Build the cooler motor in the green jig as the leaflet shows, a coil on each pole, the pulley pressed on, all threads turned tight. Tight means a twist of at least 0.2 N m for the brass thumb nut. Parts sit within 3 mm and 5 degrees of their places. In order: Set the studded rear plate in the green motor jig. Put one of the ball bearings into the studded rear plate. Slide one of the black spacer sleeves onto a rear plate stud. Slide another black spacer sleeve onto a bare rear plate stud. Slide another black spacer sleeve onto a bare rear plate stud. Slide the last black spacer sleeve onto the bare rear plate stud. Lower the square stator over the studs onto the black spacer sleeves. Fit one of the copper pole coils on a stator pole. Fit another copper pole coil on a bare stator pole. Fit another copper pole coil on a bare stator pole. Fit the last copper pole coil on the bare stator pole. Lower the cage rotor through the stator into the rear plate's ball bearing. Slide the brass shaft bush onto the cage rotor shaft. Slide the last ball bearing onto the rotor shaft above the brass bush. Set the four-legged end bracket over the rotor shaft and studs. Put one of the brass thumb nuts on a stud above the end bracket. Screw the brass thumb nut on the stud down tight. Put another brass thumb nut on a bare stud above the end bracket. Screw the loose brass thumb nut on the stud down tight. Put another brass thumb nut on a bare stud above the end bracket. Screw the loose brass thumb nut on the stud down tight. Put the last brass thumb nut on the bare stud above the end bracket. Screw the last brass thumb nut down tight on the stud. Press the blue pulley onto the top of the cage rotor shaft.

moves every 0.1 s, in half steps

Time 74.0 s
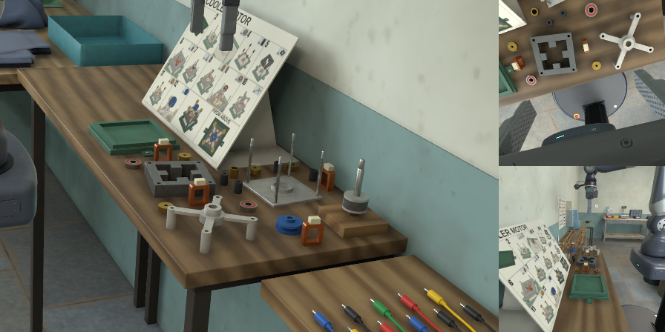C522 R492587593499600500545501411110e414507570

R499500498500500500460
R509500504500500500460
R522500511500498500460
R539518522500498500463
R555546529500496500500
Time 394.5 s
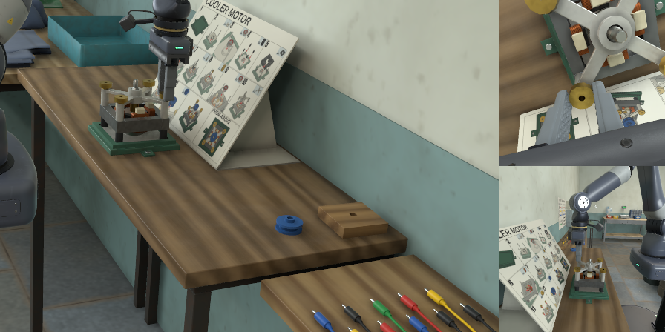C522 R470634657499600500464500593026e430522606

R496500497500568500500
R496500497500588500500
R496498497500604500500
R496500497500612500500
R496500497500612500500
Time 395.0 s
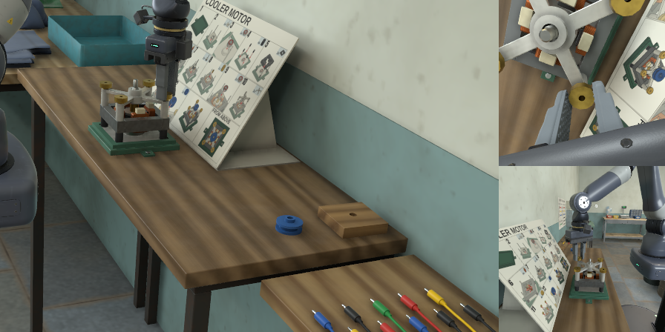C522 R470634657500600500550500587026e430522606

R496500497500610500500
R496500497501612502500
R496500497501610502500
R496500497500612500500
R496500497500610500500
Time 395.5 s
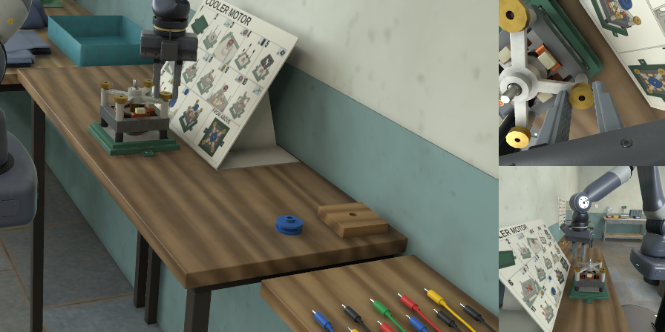C522 R470634657500600500600500501026e430522606

R496500497501612502500
R496500497501610502500
R496500497500612500500
R496500497500612500500
R496500497500610500500
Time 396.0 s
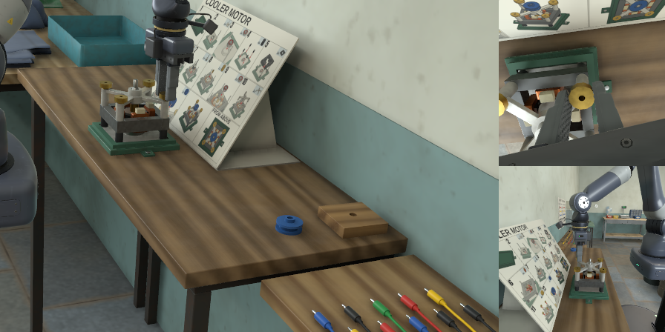C522 R470634657500600500551500414026e430522606

R496500497500612500500
R496500497501610502500
R496500497503612501500
R496500497502612499500
R496498497500612500500
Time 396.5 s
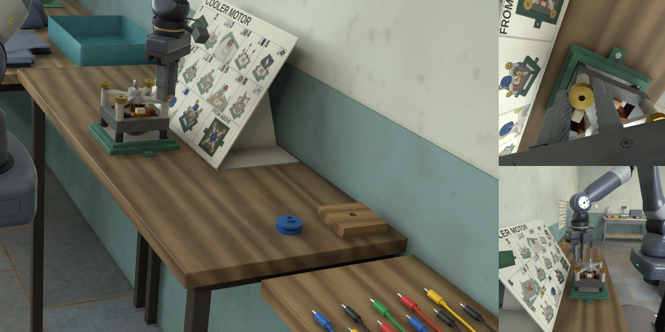C522 R470634657500600500452500412026e430522606

R496498497501612502500
R496498497501612502500
R496498497501614502500
R496498497500612500500
R496498497500612500500
